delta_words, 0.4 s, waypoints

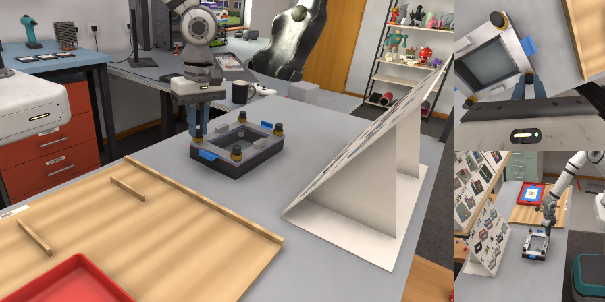R -49 295 645, 0 100 0, -86 0 -51, 16. Base. Camera 369, 3 47 88, 100 -6 0

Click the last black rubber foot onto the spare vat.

R up 2 tipaway 0 open 18 B500500500
